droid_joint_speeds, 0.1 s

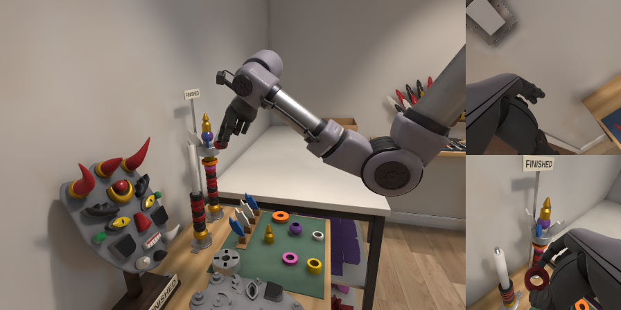R joints 22 3 107 -18 -93 67, 569 -342 330, 36 23 -91, 42 -90 -7, 20, tips 15 21 124, 22 68 125, 5 44 63, -12 43 56, -28 40 50. L joints 25 25 92 25 -80 1, 592 425 282, 0 0 -100, -100 0 0, 96, tips 15 12 123, 26 -105 124, 5 -106 125, -16 -106 122, -40 -102 103. Torso joints 650. Base. Camera 307 264 500, 35 -89 -30, -94 -34 -6

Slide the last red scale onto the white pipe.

[0.60, 0.08, -0.67, 0.50, 0.20, -0.54, 0.95, 0.000, 0.000, 0.000, 0.000, 0.000, 0.000, 0.000, 0.000, 0.000, 0.000, 0.000, 0.000, 0.000, 0.000, 0.000, 0.01, 0.00, -0.01, 0.00, 0.00, 0.00, 0.00, 0.000, 0.000, 0.000, 0.000, 0.000, 0.000, 0.000, 0.000, 0.000, 0.000, 0.000, 0.000, 0.000, 0.000, 0.000, -0.001, 0.000, 0.000, 0.00]
